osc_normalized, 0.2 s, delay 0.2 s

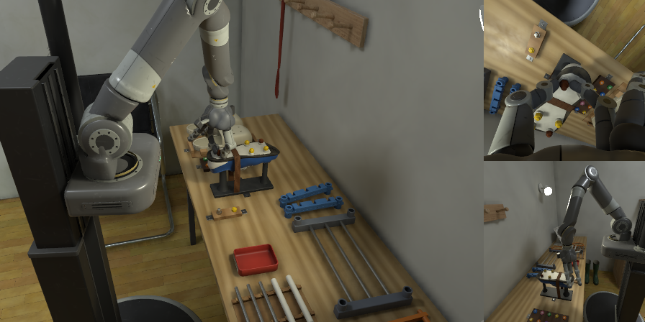R 342 316 191, 0 0 -100, -63 78 0, 18, tips 0 -22 176, 30 122 160, 0 20 178, -30 124 158. Base. Camera 305 -910 937, 8 84 -54, 100 -8 2

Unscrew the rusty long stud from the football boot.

[0.000, 0.000, 0.000, 0.000, 0.000, 0.000, 1.00, 0.000, 0.129, -0.060, 0.000, -0.036, 0.035, 0.000, -0.188, -0.091, 0.000, -0.032, 0.023, 0.000, 0.000, 0.000]
